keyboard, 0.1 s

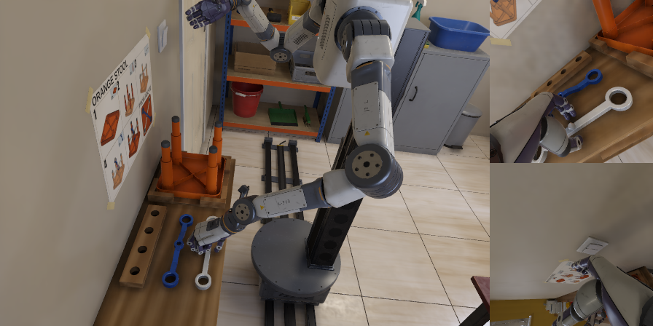R -95 294 1147, -3 -14 -99, -90 43 -3, 96, tips 15 -12 123, 21 106 124, 4 106 125, -13 107 122, -28 104 102. L -25 824 622, 0 100 0, 100 0 -5, 38, tips 15 -20 125, 23 -72 126, 6 -73 125, -10 -41 66, -21 -39 59. Base. Camera 839, 6 62 78, 99 -10 0

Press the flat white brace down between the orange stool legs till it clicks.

L> a1 thumb -1 -1 0
